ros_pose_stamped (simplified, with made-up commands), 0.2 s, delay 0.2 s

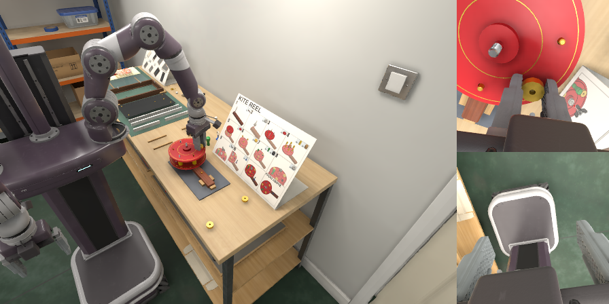R 334 -104 100, 0 0 -100, 0 -100 0, 94. L 149 501 99, 0 1 -100, -30 95 1, 25. Base. Camera 896 93 755, -62 46 -64, 60 80 0
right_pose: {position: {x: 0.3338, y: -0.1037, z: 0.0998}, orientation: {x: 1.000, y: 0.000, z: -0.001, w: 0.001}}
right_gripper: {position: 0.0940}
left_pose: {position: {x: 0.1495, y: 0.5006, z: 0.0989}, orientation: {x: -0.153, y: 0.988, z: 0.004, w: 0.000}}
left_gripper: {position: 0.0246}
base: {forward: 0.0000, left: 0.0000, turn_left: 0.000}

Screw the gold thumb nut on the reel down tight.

right_pose: {position: {x: 0.3337, y: -0.1037, z: 0.0999}, orientation: {x: 1.000, y: 0.000, z: -0.001, w: 0.001}}
left_pose: {position: {x: 0.1489, y: 0.5000, z: 0.0988}, orientation: {x: 0.259, y: 0.966, z: 0.003, w: 0.001}}
left_gripper: {position: 0.0001}
base: {forward: 0.0001, left: 0.0000, turn_left: 0.000}
